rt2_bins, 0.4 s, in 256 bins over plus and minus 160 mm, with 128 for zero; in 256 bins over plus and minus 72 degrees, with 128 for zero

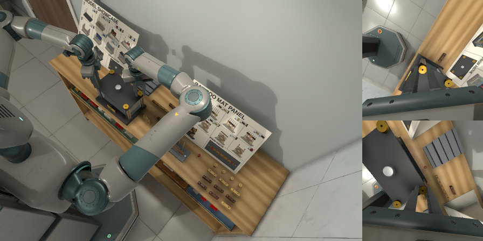R 566 -46 150, -1 0 -100, 67 -74 0, 24. L 499 166 150, 0 0 -100, 87 49 0, 24. Base. Camera 74 -467 1141, 42 15 -89, 50 -86 9

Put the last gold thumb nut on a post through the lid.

0 128 128 129 128 128 41 218 128 128 127 127 128 212 177 128 128 128
